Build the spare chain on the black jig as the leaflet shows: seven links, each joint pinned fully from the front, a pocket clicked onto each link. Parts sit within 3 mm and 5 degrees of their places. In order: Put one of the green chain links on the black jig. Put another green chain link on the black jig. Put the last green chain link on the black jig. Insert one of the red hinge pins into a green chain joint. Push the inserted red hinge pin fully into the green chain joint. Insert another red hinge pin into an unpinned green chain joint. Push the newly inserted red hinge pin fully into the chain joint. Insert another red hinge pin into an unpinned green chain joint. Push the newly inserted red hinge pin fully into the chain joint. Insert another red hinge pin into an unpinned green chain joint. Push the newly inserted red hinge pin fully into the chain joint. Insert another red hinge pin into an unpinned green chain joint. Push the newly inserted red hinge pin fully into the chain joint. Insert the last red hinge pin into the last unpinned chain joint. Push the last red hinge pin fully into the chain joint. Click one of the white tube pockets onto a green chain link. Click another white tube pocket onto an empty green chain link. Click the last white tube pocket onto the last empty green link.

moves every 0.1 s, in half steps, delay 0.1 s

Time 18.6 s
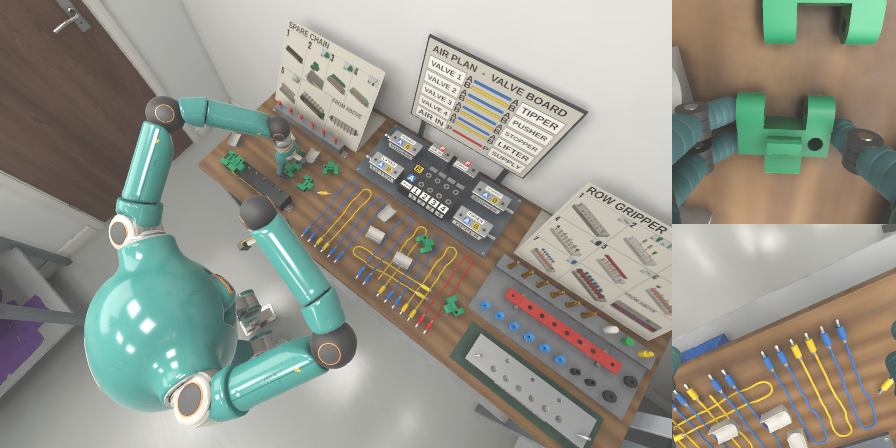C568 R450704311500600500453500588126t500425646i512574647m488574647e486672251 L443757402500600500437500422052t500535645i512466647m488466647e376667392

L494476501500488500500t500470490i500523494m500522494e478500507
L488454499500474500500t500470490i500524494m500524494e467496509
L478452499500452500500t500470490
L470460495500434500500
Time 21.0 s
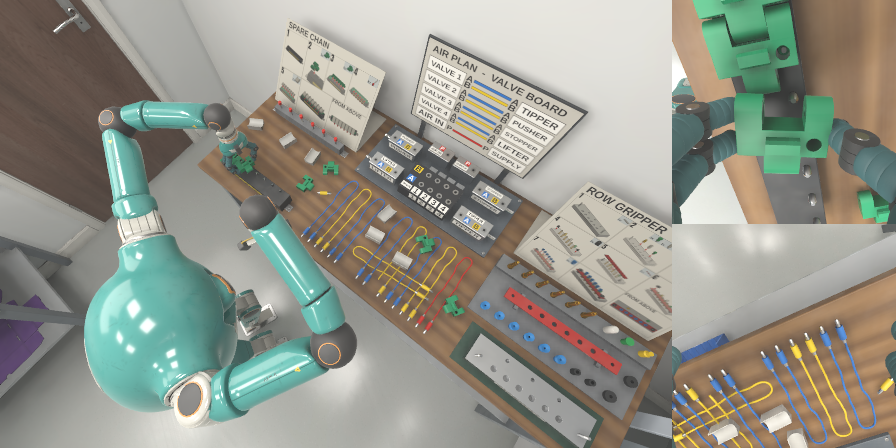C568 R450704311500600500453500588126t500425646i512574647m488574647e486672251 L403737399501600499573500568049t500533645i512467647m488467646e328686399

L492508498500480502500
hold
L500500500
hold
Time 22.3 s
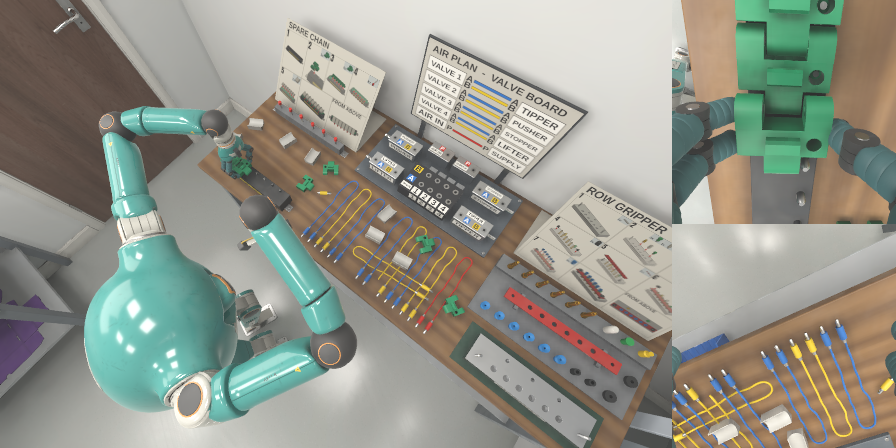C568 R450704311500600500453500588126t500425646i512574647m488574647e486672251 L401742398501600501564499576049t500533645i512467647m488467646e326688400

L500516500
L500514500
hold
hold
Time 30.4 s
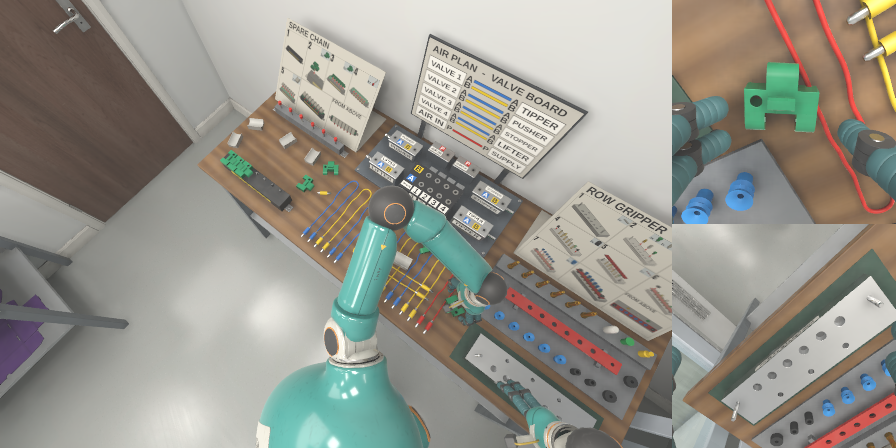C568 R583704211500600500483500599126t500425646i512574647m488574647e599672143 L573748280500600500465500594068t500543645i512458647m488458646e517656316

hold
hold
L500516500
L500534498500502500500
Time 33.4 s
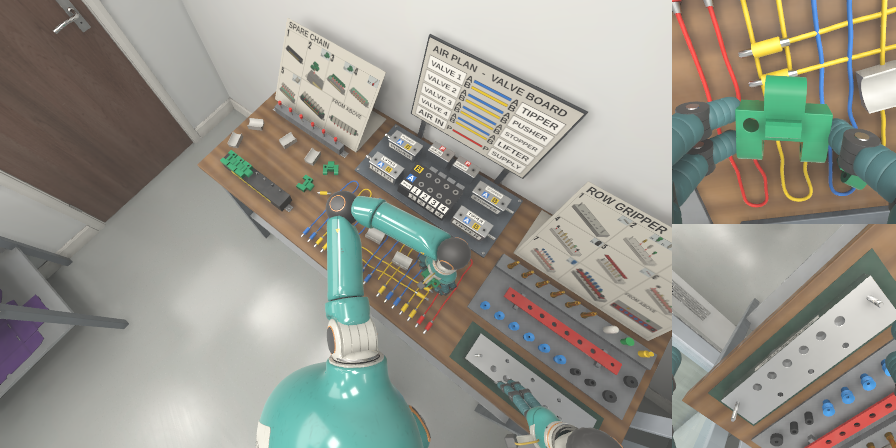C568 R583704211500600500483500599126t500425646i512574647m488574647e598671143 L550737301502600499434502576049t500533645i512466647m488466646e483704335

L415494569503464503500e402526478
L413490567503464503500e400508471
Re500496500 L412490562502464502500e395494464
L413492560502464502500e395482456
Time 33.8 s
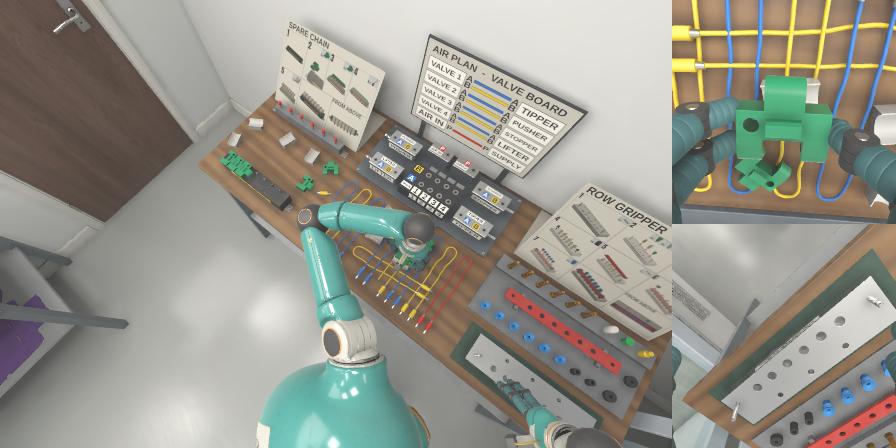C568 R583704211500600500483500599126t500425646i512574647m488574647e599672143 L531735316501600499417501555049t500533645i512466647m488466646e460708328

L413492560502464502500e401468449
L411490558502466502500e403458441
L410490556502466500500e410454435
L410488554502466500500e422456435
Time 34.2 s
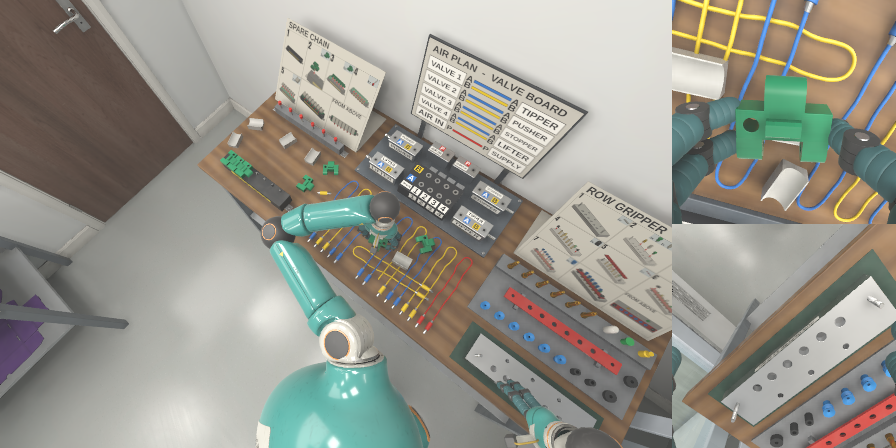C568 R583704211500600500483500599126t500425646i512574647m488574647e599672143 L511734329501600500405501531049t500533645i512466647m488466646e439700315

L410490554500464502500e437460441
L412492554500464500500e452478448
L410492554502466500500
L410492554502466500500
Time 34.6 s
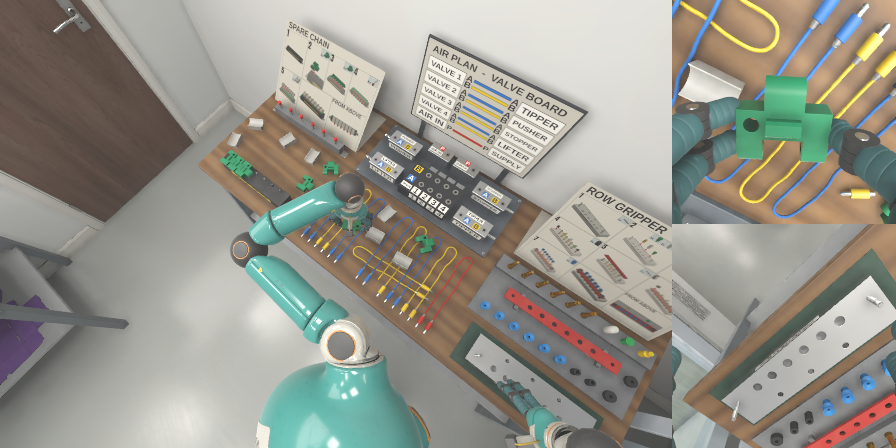C568 R583704211500600500483500599126t500425646i512574647m488574647e599672143 L491732341501600500400501504049t500533645i512466647m488466646e428695303

L410492552500466502500
L410492552500466502500
L410490554502466500500
L408490553502466500500
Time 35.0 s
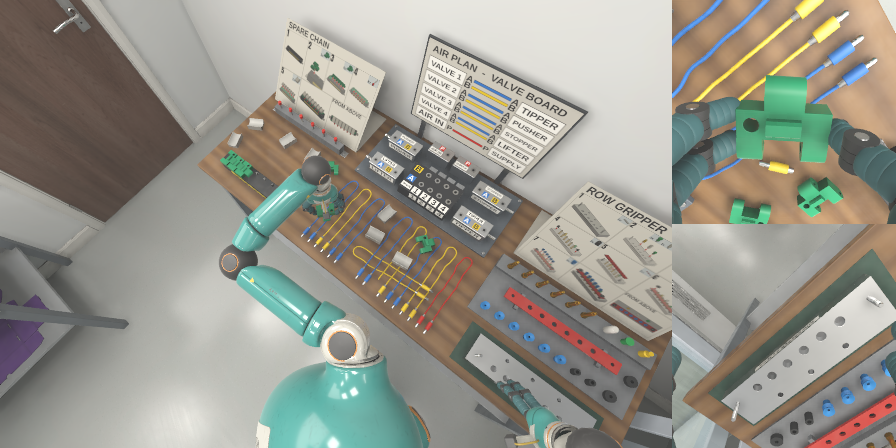C568 R583704211500600500483500599126t500425646i512574647m488574647e599672143 L471730353501600499402501478049t500533645i512466647m488466646e424694298

L410492554502466502500
L410492554502466502500
L412492554500466500500e508490510
L410492554500466502500e514498518
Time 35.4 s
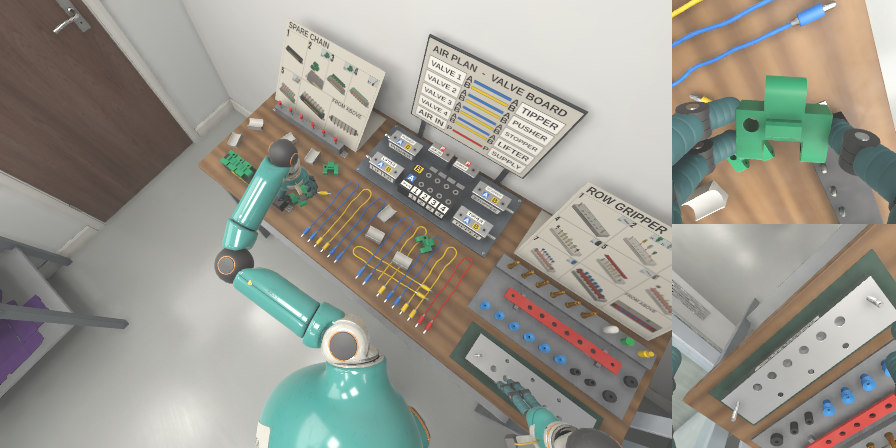C568 R583704211500600500483500599126t500425646i512574647m488574647e599672143 L450728364501600500412501453049t500533645i512466647m488466646e424691298

L410492554502466502500e521496527
L414492552502466502500e526486532
L417492551502468502500e534478540
L426496547502472502500
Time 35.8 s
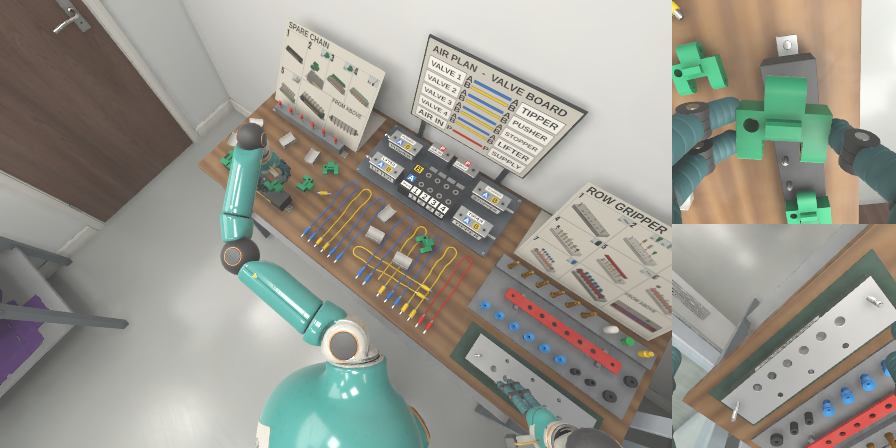C568 R583704211500600500483500599126t500425646i512574647m488574647e599672143 L430726376501600499427500432049t500533645i512466647m488466646e430688305

L452516532502480502500
L478530518502490502500
L492522508
hold
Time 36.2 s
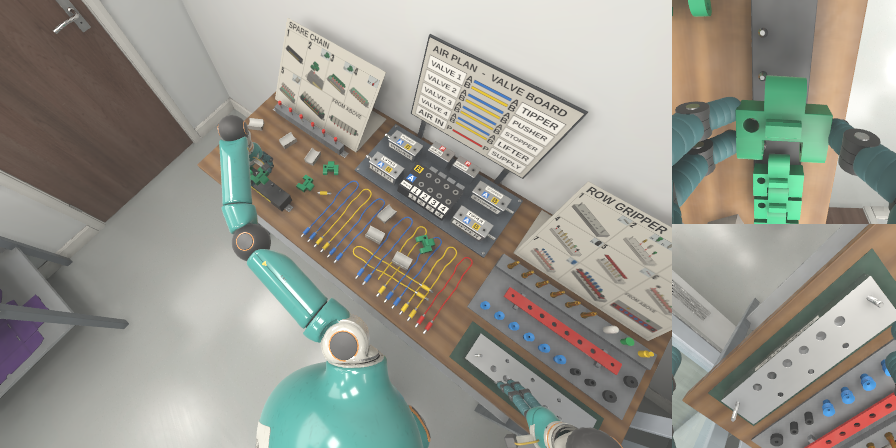C568 R583704211500600500483500599126t500425646i512574647m488574647e599672143 L421730381501600500436500423049t500533645i512467647m488466646e434689310

hold
hold
B497503500
B491510501
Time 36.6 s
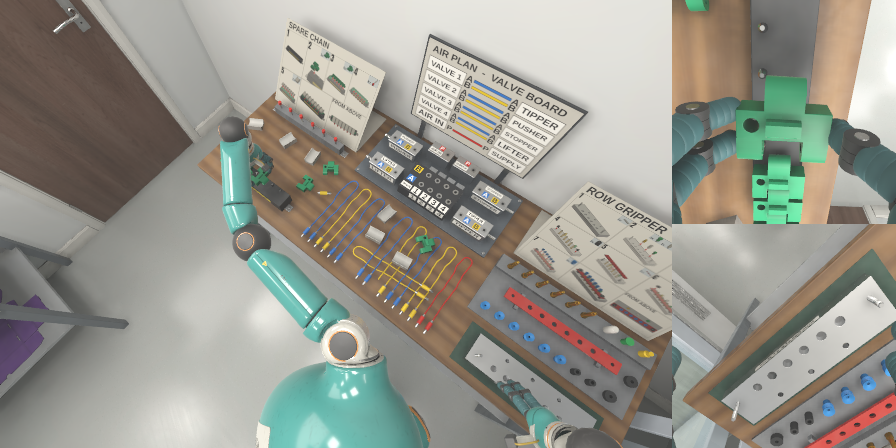C568 R583704211500600500483500599126t500425646i512574647m488574647e598672144 L421730381500600500436500423049t500533645i512467647m488466646e434689310

L498502502 B485518501
B481522502
B482521502
B487515501
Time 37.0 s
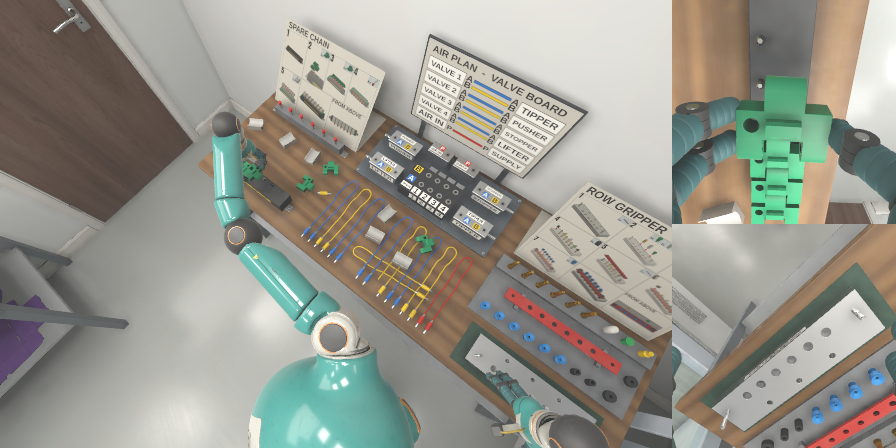C568 R575704219500600500482500598126t500425646i512574647m488574647e590672151 L412731388500600500436500423049t500533645i512467647m488466646e424689317

B494507500
hold
hold
hold
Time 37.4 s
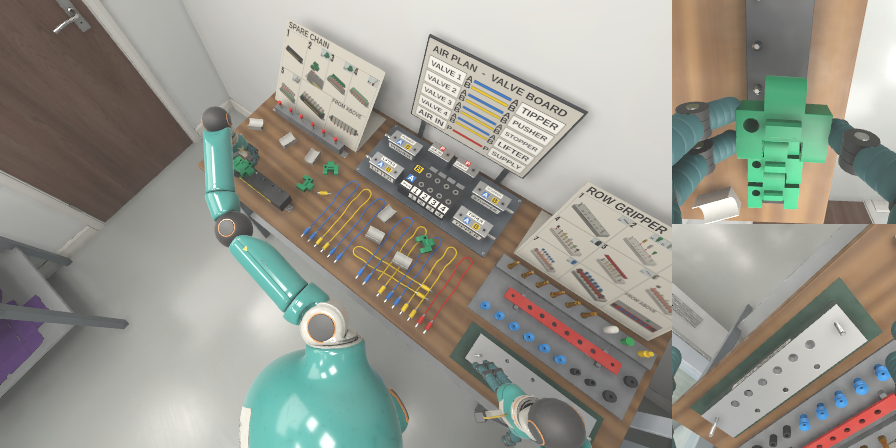C568 R572704221500600500482500598126t500425646i512574647m488574647e588672153 L409730390500600500436500423049t500533645i512467647m488466646e422689318

hold
hold
hold
hold
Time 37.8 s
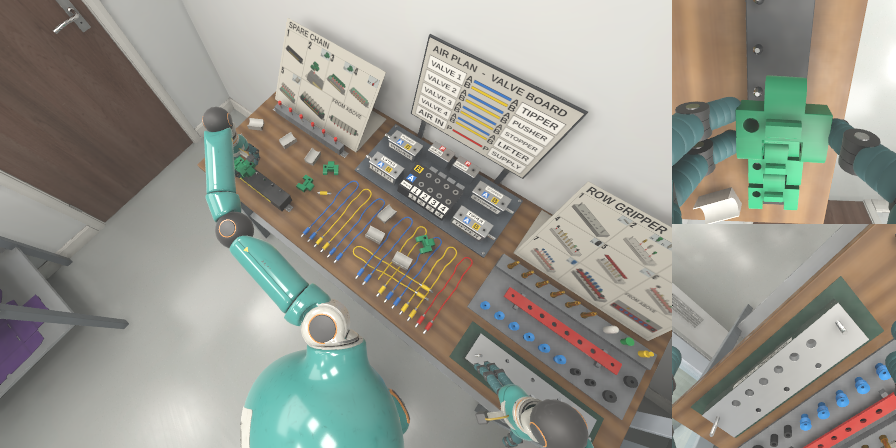C568 R572704221500600500482500598126t500425646i512574647m488574647e588672153 L409730390500600500436500423049t500533645i512467647m488466646e422689318

L499518504
L500534508
L500538508
L501530504
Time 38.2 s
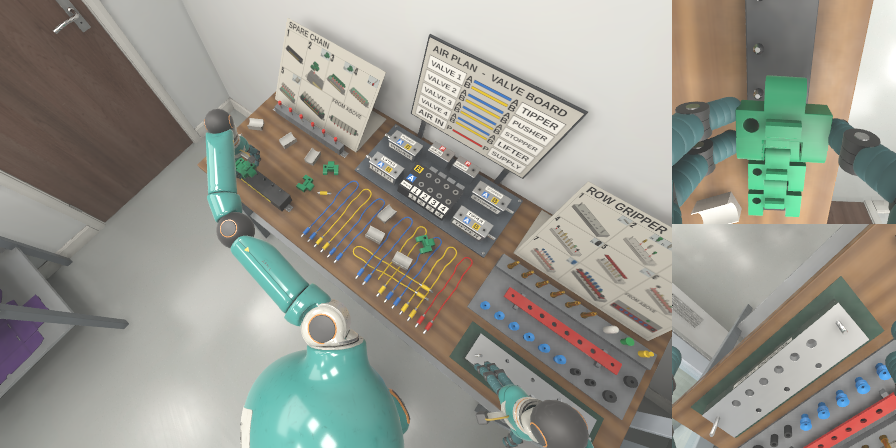C568 R572704221500600500482500598126t500425646i512574647m488574647e588672153 L409735391500600500436500423049t500533645i512467647m488466646e423692319

L500518502
hold
hold
hold
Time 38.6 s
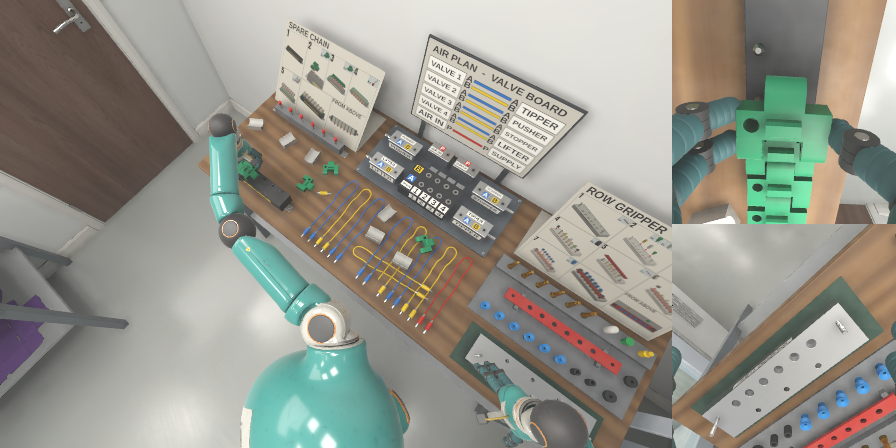C568 R572704221500600500482500598126t500425646i512574647m488574647e588672153 L409738392500600500436500423049t500533645i512467647m488466646e422693319

L500504500497500495500
L500510500495498493500
L500512500497498495500
L500508500498500498500
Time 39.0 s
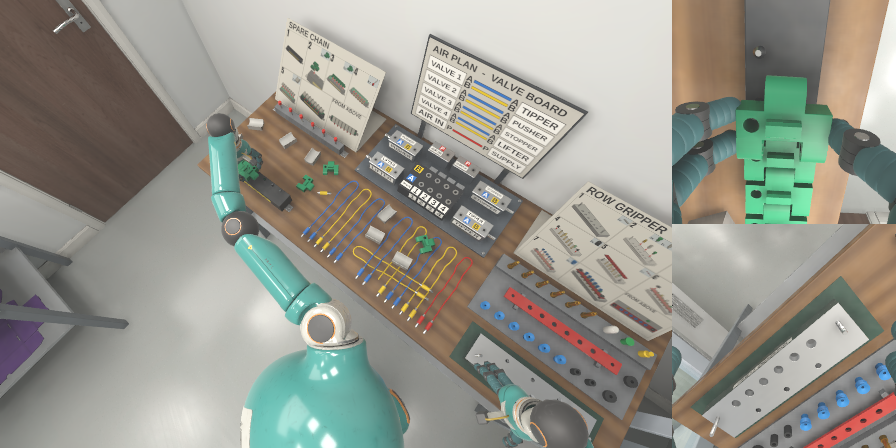C568 R572704221500600500482500598126t500425646i512574647m488574647e588672153 L409740391504600498437501422049t500533645i512467647m488466646e424694321

L500508500
L500512500
L498516500
L500516500
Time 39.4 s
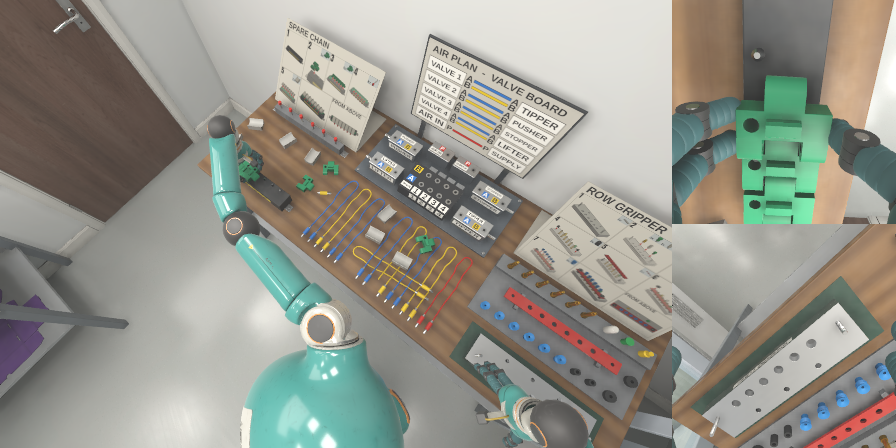C568 R572704221500600500482500598126t500425646i512574647m488574647e588672153 L409743391504600498437501422049t500533645i512467647m488466646e424695321

L500516500
L500514500
L500508500
hold
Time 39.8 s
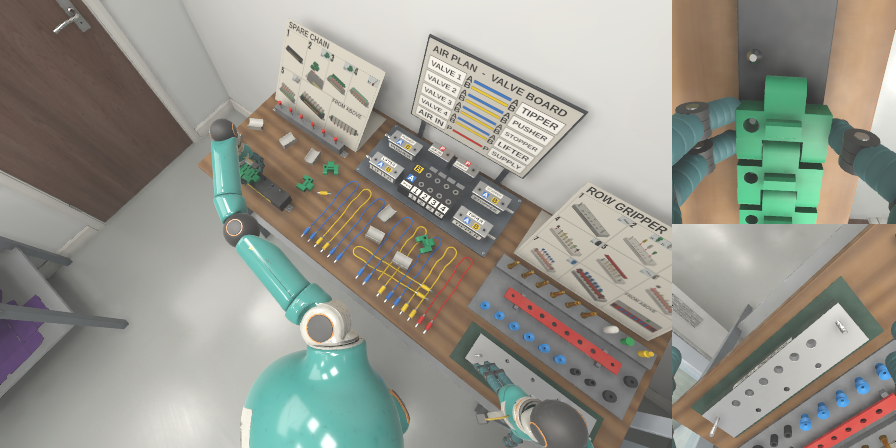C568 R572704221500600500482500598126t500425646i512574647m488574647e588672153 L409745391504600498437501423049t500533645i512467647m488466646e424697320

hold
Lt500485497i500513498m500513498
L500500500t500500501i500501500m500501500
Lt500501500i500499500m500499500
L500500500t500502500i500497500m500497500
Lt500503499i500496500m500496500
L500496498t500508500i500492500m500492500
L507472497500504500500i500494500m500494500
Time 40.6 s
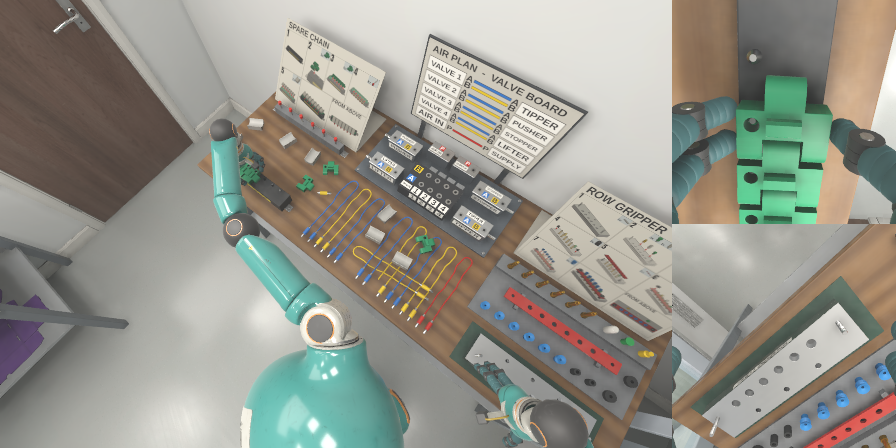C568 R572704221500600500482500598126t500425646i512574647m488574647e588672153 L409745391504600498437501422060t500539645i512461647m488461647e424696320

L518450494500508500500
L545458481502520500500m500499500e475492476
L571478469502530498500e463512463
L586492462500538498500
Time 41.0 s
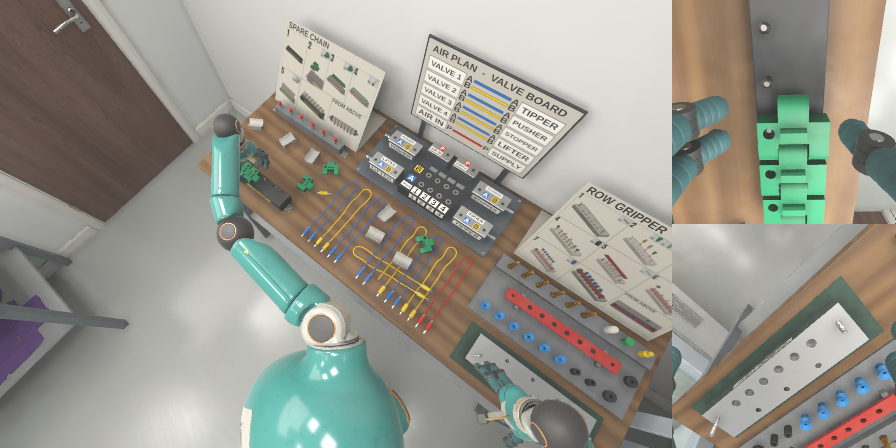C568 R572704221500600500482500598126t500425646i512574647m488574647e588672153 L418737388504600498426502432068t500544646i512458647m488458647e419695315

L598500458500542500500
L602504457500544500500
L602506455500544498500
L600504457500544498500e497522495
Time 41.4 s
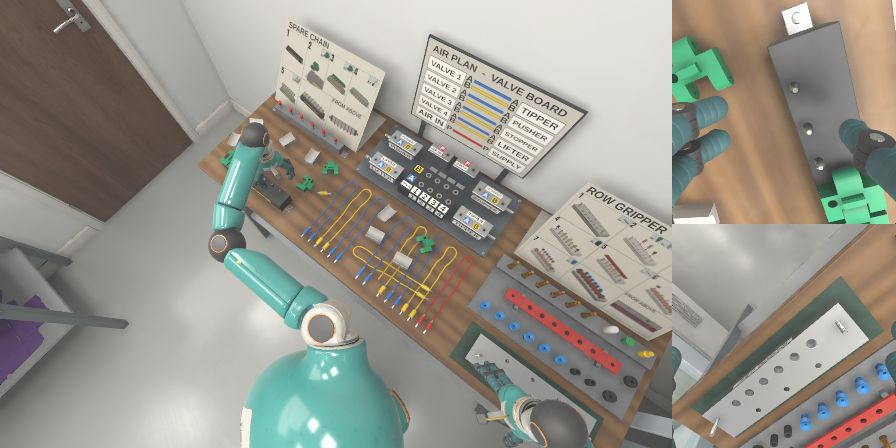C568 R572704221500600500482500598126t500425646i512574647m488574647e588672153 L440737378502600499408501460068t500544646i512458647m488458647e415697310

L600504457500544498500
L602506457500544498500
L602504457500544498500
L601504459498542498500
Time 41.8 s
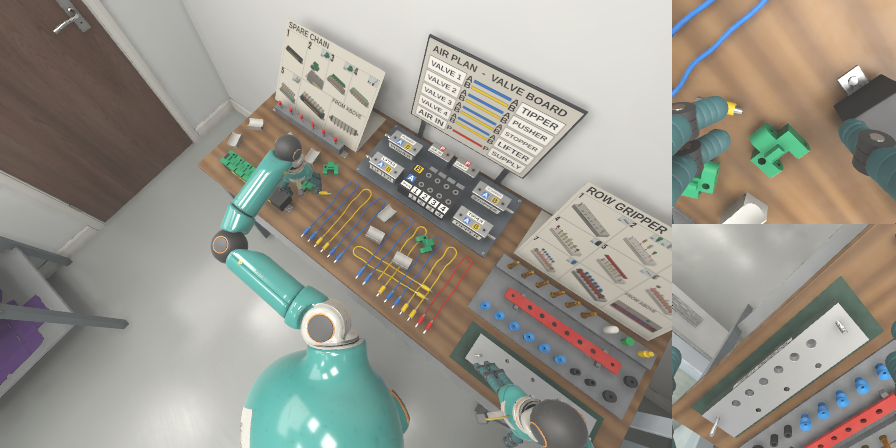C568 R572704221500600500482500598126t500425646i512574647m488574647e588672153 L462738369502600499400502492068t500544646i512458647m488458647e416700312

L601504459500542498500
L599504459500544500500
L598504458500544500500
L599504459500542498500
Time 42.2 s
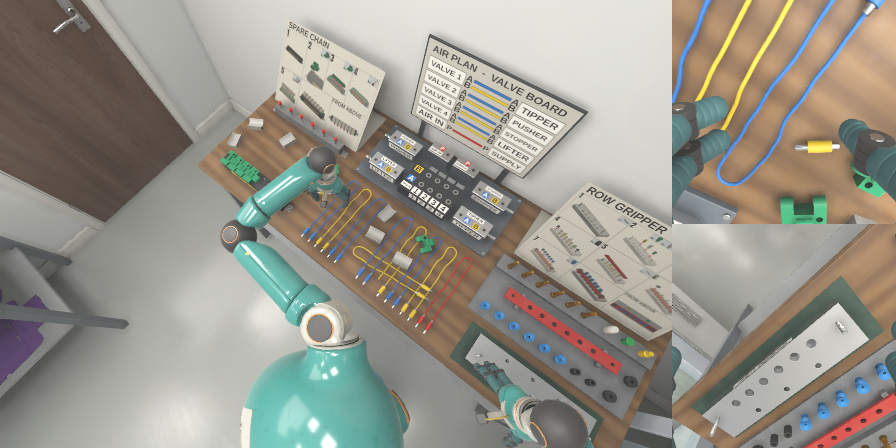C568 R572704221500600500482500598126t500425646i512574647m488574647e588672153 L485739360501600499403501526068t500544646i512458647m488458647e423700320

L600504457500542498500
L599504459500544500500
L599502459500544500500
L599502459500544500500
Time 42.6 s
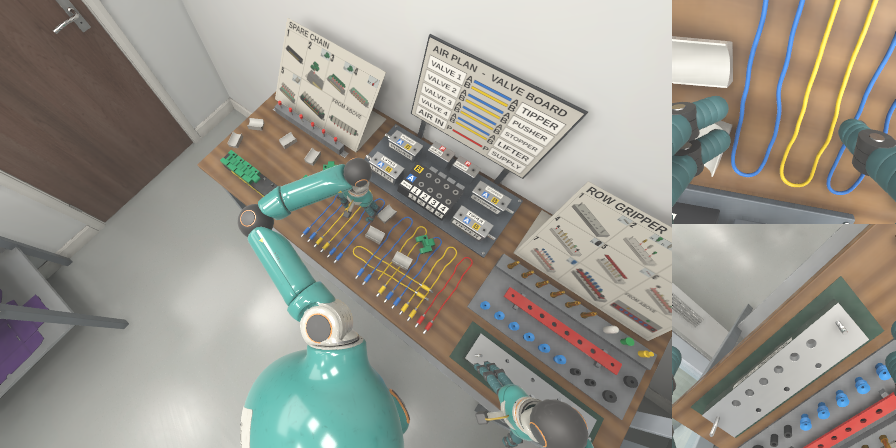C568 R572704221500600500482500598126t500425646i512574647m488574647e588672153 L507740350501600500417501556069t500544646i512458647m488458647e436697330

L598504458500542500500
L598504458500542500500
L599504459498544498500
L599504459498544498500
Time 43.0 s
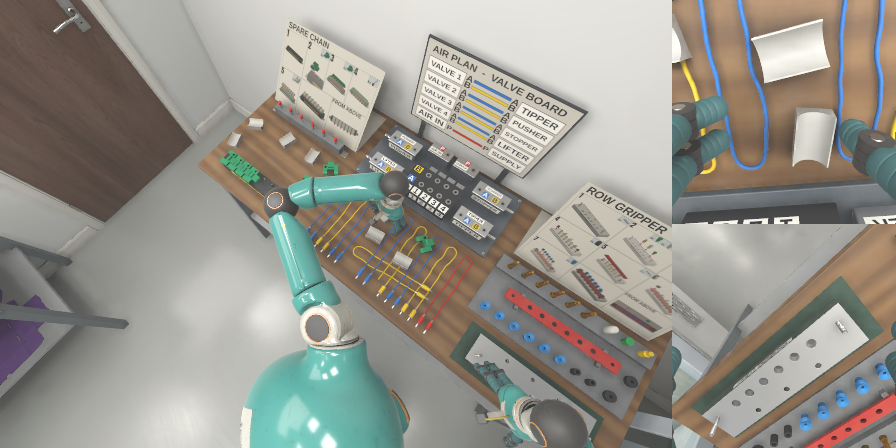C568 R572704221500600500482500598126t500425646i512574647m488574647e588672153 L529740341500600499440501580069t500544646i512458647m488458647e455692339

L599502459500542500500
L598506458500542500500
L593514459500540498500
L570526471500530498500
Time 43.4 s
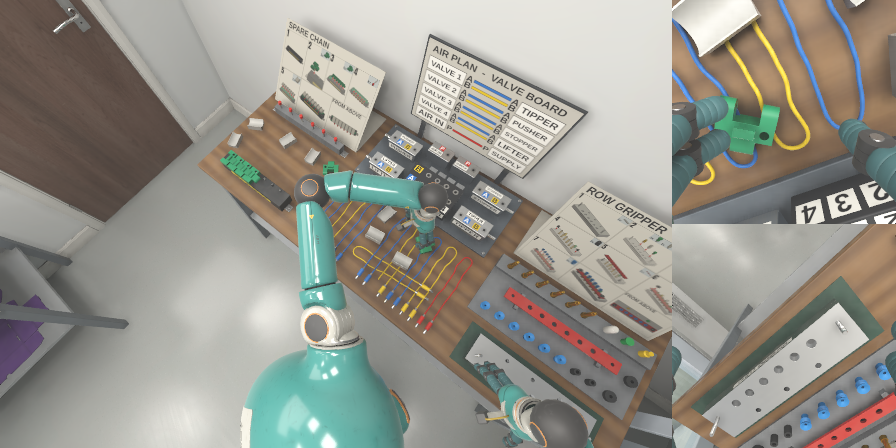C568 R572704221500600500482500598126t500425646i512574647m488574647e588672153 L551742332499600500469500595069t500544646i512458647m488458647e477683341

L538538484500518498500
L516530493
L504512499500502498500
hold
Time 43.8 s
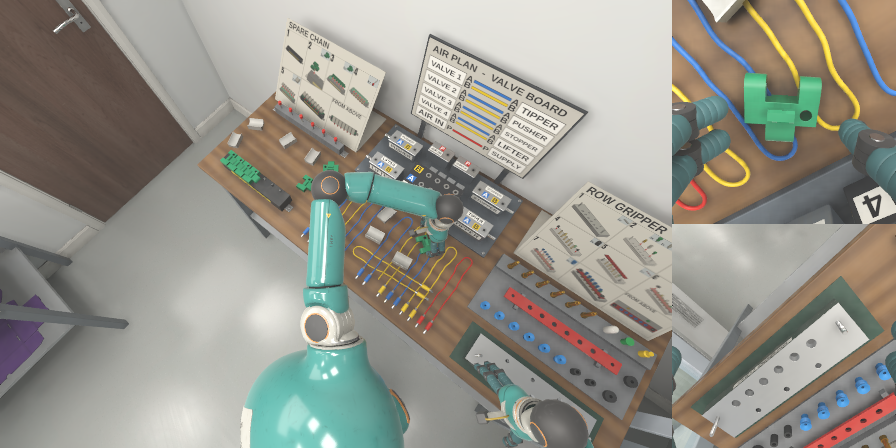C568 R572704221500600500482500598126t500425646i512574647m488574647e588672153 L557748330500600500477500597069t500544646i512458647m488458647e483680341

hold
L496518499
L495534497498502500500
L497538497
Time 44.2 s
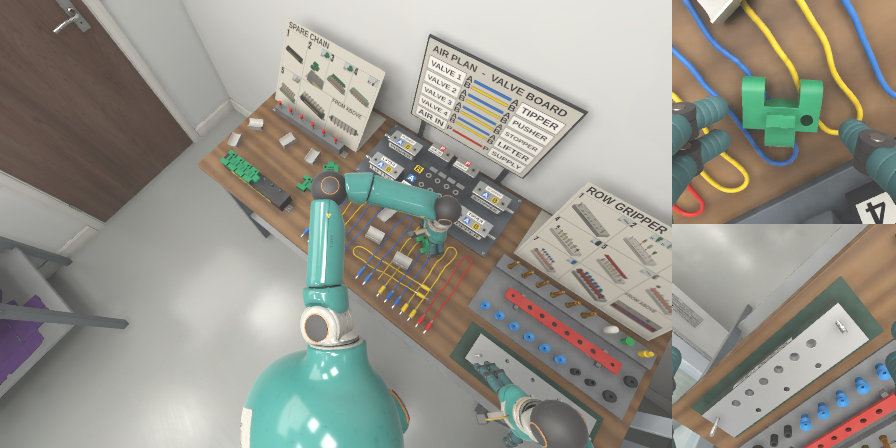C568 R572704221500600500482500598126t500425646i512574647m488574647e588672153 L556752329500600500478500598069t500544646i512458647m488458647e483680341

L500532498
L500518500
hold
hold
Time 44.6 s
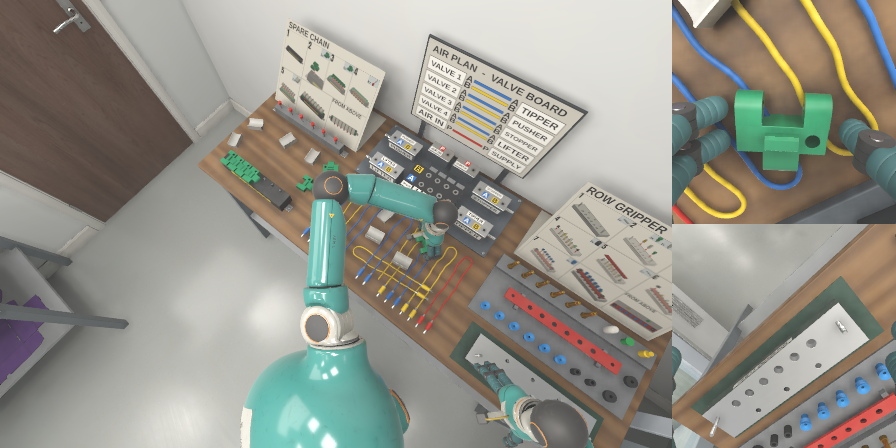C568 R572704221500600500482500598126t500425646i512574647m488574647e588672153 L556756329500600499478501598069t500544646i512458647m488458647e484680341

hold
L500502498t500496500i500504500m500504500
Lt500495500i500505500m500505500
L500502500t500495500m500505500
Lt500495500i500505500m500505500
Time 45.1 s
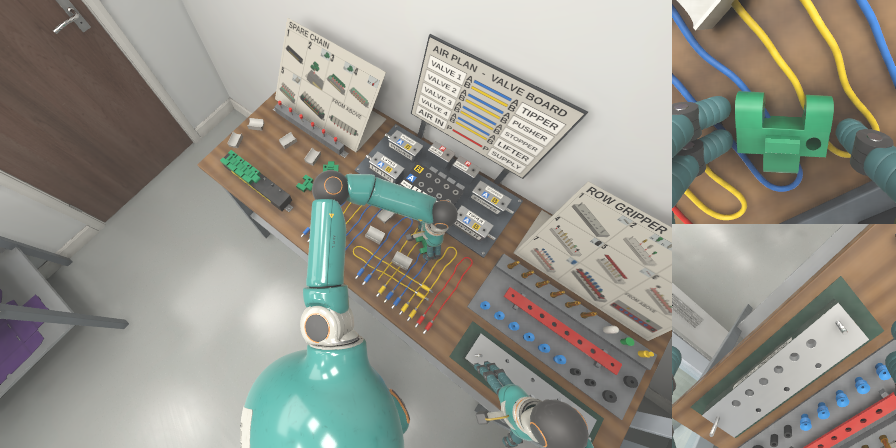C568 R572704221500600500482500598126t500425646i512574647m488574647e588672153 L556756329500600499478501598062t500540646i512461647m488461647e483680341

Lt500495500i500505500m500505500
Lt500495500i500505500m500505500
Lt500495500i500505500m500505500
Lt500495499i500504499m500504499
L500496500t500483496i500512497m500512497
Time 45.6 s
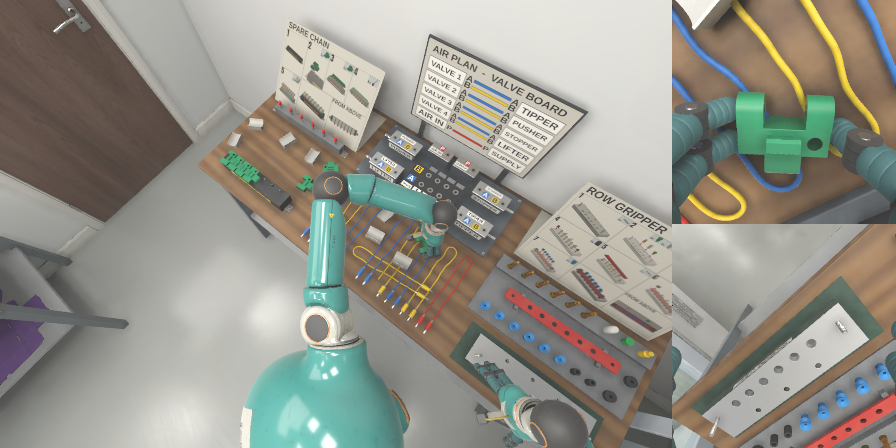C568 R572704221500600500482500598126t500425646i512574647m488574647e588672153 L556757329500600499478501598053t500536646i512466647m488466647e483680341

L500474502t500473492i500520495m500520495
L497448505500502500500t500470490i500523494m500523494
L484430517500510500500t500469490i500524494m500524494
L470426532500520500500e461508501
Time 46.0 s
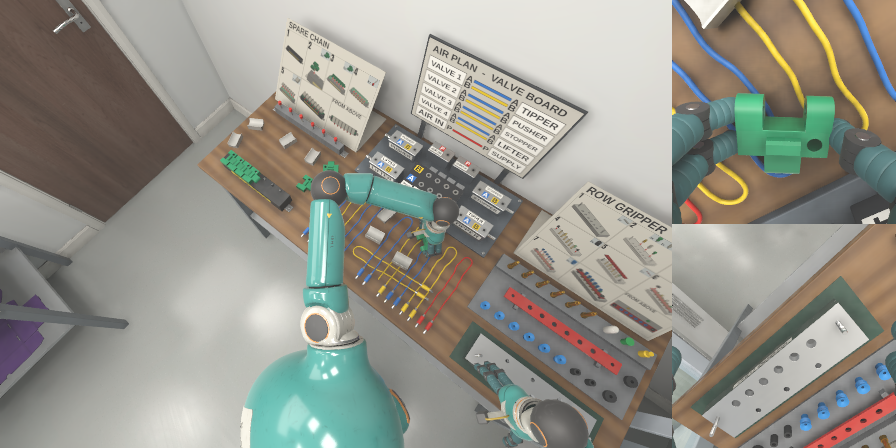C568 R572704221500600500482500598126t500425646i512574647m488574647e588672153 L555749330500600499480501598049t500533645i512467646m488467646e480682341

L452446551500532500500t500470490e446518502
L438470566502538502500e442526501
L435480571500542500500
L433482571500542500500
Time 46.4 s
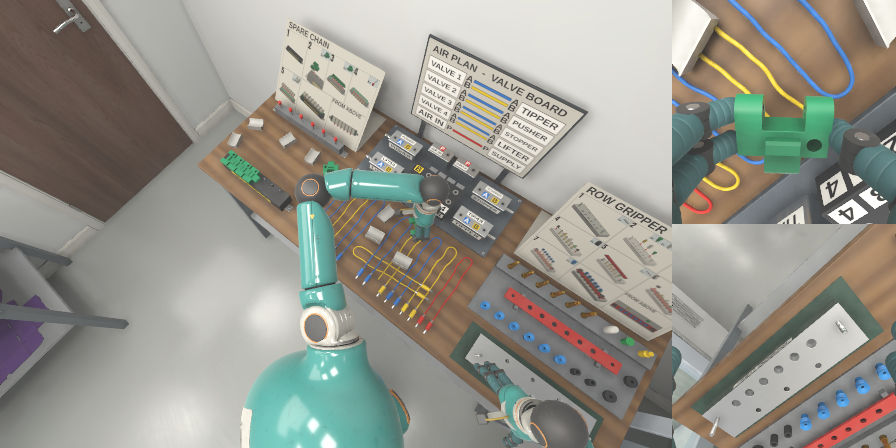C568 R572704221500600500482500598126t500425646i512574647m488574647e588672153 L544738342500600500505500600049t500533645i512467646m488467646e467687341

L433480569502542500500
L435480569502544500500
L435480571500544502500
L433480571500542502500e467502491
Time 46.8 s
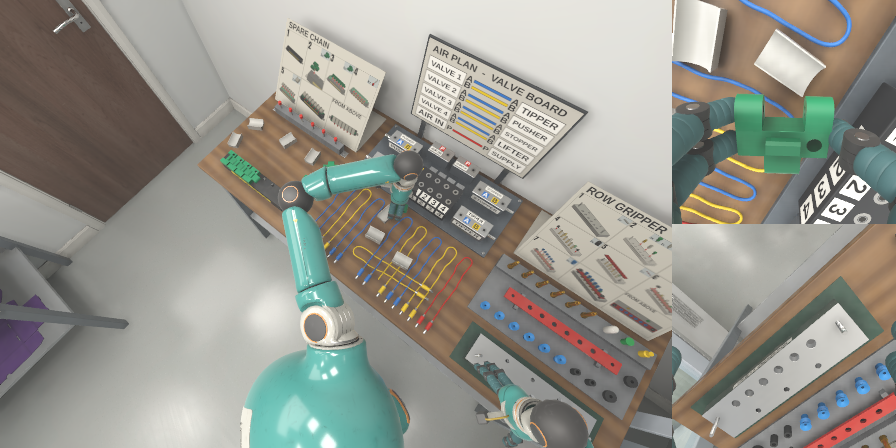C568 R572704221500600500482500598126t500425646i512574647m488574647e588672153 L529734358500600500537500593049t500533645i512467646m488467646e457693340

L433480571502542500500e464484486
L433480571502542500500
L435480571500544500500
L435480571500544500500
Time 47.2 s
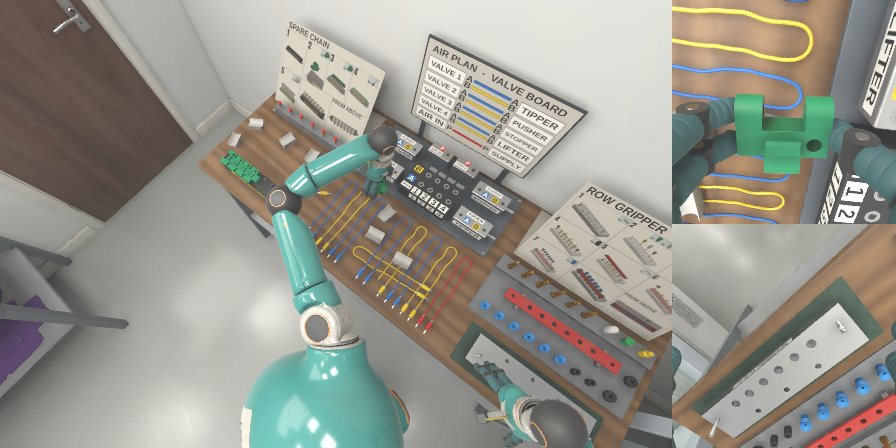C568 R572704221500600500482500598126t500425646i512574647m488574647e588672153 L513729374500600499564501577049t500533645i512467646m488467646e451692337

L435482569502542500500
L440486564502538500500
L459506544502528500500
L481526522502514500500
